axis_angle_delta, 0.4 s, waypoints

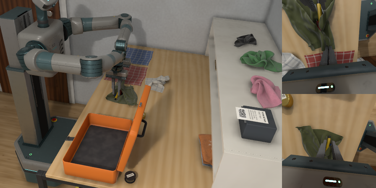R 521 -45 47, 0 -1 -100, -100 0 0, 23. L 508 110 47, 0 0 -100, -100 0 0, 3. Base. Camera 875 -1472 1068, -11 81 -57, 98 18 6

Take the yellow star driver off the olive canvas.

right position: 0.2 0.3 -1.0; rotation: 0.52 -0.85 0.10 0.2
left position: 0.2 0.1 0.0; rotation: 0.29 -0.89 0.34 0.1; gripper: 0.6
base: 0.0 0.0 0.0
